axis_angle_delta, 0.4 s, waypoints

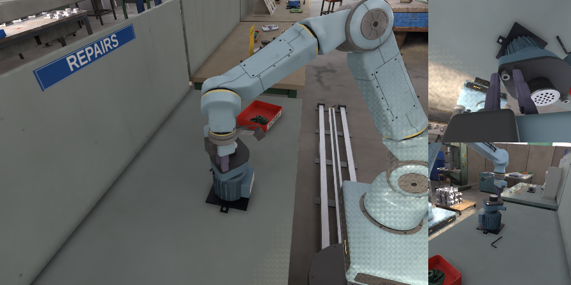R 535 146 186, 0 1 -100, 65 -76 -1, 20. Camera 388 629 648, 26 -75 -61, -96 -29 -6

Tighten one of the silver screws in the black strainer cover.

position: -0.4 -0.7 0.0; rotation: 0.00 -0.01 1.00 48.5
